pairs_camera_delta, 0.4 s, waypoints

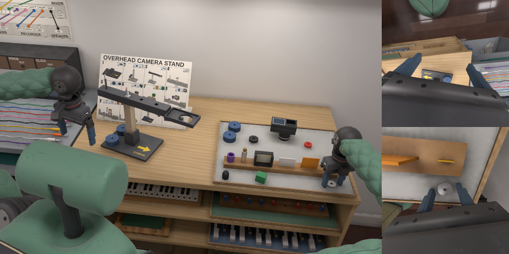R 523 208 1328, -2 80 60, 98 -9 15, 52. L -372 29 1181, -2 81 59, -89 -28 36, 110. Base. Camera 966, 2 -81 -59

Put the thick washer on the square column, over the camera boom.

R: position x=-1 y=-1 z=+1 rotation rx=+0.1 ry=-0.4 rz=-0.4 | L: position x=-1 y=+0 z=+0 | base forward=+0 left=+1 turn_left=+0.0
